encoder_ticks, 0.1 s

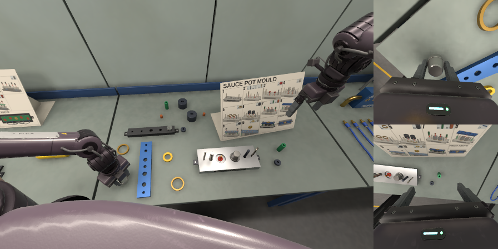R joints 116 33 -136 67 -70 32 93, 599 -329 1133, 0 0 -100, 48 -88 0, 110. L joints 77 80 -125 119 -47 -23 10, 270 336 885, -1 0 -100, 94 -35 -1, 44. Torso joints 878. Base. Camera 127 16 1579, 57 12 -81, 21 -98 0
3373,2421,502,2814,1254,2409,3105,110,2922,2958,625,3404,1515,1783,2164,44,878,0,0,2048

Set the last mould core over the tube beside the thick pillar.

3373,2422,502,2815,1254,2409,3105,110,2939,2957,644,3432,1473,1780,2200,32,878,0,0,2048
